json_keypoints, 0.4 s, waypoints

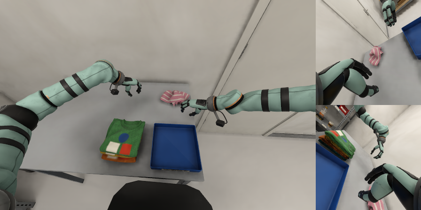R 475 -104 132, 13 28 -95, 34 89 31, 29, tips 12 18 104, 18 60 105, 3 60 105. L 561 168 159, 6 0 -100, -63 78 -4, 30, tips 13 -18 104, 17 -60 105, 3 -60 105. Base. Camera 124 7 595, 64 6 -77, 8 -100 -1
{"right": {"points": [459.3, -137.2, 246.1, 467.0, -125.7, 124.3, 483.7, -81.8, 139.5], "thumb": [12.2, 18.2, 104.5], "index": [17.6, 60.1, 105.3], "middle": [3.5, 60.2, 105.4]}, "left": {"points": [553.7, 167.8, 279.2, 545.6, 187.1, 158.4, 576.8, 148.6, 160.4], "thumb": [12.7, -18.3, 104.5], "index": [17.3, -60.5, 105.3], "middle": [3.1, -60.4, 105.0]}, "base": [0.0, 0.0, 0.000]}

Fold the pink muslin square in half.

{"right": {"points": [578.0, -159.0, 226.8, 588.5, -165.4, 104.9, 622.3, -131.4, 115.9], "thumb": [12.4, 18.2, 104.4], "index": [17.6, 59.8, 105.3]}, "left": {"points": [587.9, 88.6, 226.7, 587.2, 107.2, 105.6, 621.9, 72.2, 110.1], "thumb": [12.8, -18.0, 104.5], "middle": [3.1, -60.5, 105.0]}, "base": [0.1, -0.2, 0.000]}
